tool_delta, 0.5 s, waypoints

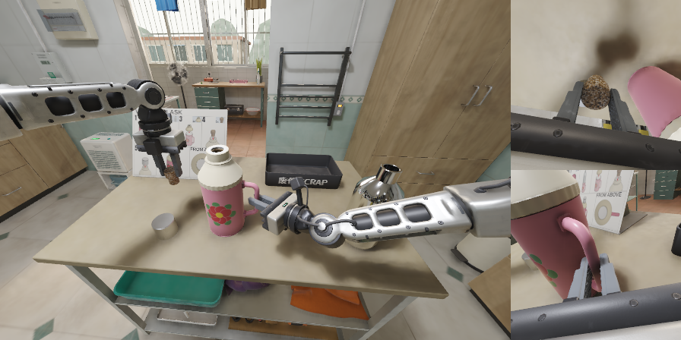R 0 340 364, -71 21 67, 69 0 73, 13. L -246 276 414, 0 100 0, 99 0 -11, 36. Base. Head 6 33. Camera 444, 0 55 84, 100 0 0

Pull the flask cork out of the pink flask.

R500500500500500500487 L501494608500500500489 B500500500
